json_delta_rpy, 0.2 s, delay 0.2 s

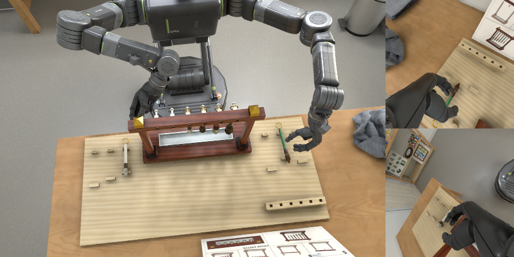R 545 -204 184, 86 -36 -36, -50 -46 -73, 23, tips 15 28 124, 24 66 125, 6 66 125, -10 40 66, -21 39 60. L 667 331 103, 0 -65 -76, -46 -68 58, 32, tips 15 -24 125, 23 -70 126, 6 -70 125, -10 -40 66, -22 -39 60. Base. Camera 1009 -52 1090, -41 3 -91, 11 99 -2

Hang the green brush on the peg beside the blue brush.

{"right": {"position": {"x": 1.5, "y": -27.8, "z": -3.3}, "rotation": {"roll": 8.8, "pitch": 2.1, "yaw": -11.7}}, "left": {"position": {"x": -7.2, "y": -3.1, "z": -8.9}, "rotation": {"roll": 9.5, "pitch": 2.1, "yaw": 7.5}}}
